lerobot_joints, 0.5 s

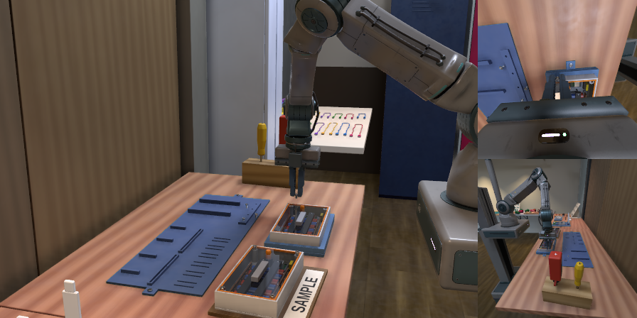R joints -3 53 -49 112 60 45 12, 453 -265 67, 1 0 -100, -100 7 -1, 8. Torso joints 590. Base. Camera 326 1020 470, 21 -95 -24, -98 -21 0
{"j1.pos": -3.1, "j2.pos": 53.2, "j3.pos": -49.2, "j4.pos": 111.7, "j5.pos": 59.6, "j6.pos": 44.7, "j7.pos": 12.0, "grip.pos": 7, "t1.pos": 590.3, "forward.pos": 0.0, "left.pos": 0.0, "turn_left.pos": 0.0}

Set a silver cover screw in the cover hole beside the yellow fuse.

{"j1.pos": -4.1, "j2.pos": 46.2, "j3.pos": -48.7, "j4.pos": 127.2, "j5.pos": 64.1, "j6.pos": 37.1, "j7.pos": 0.9, "grip.pos": 0, "t1.pos": 590.2, "forward.pos": 0.0, "left.pos": 0.0, "turn_left.pos": 0.0}
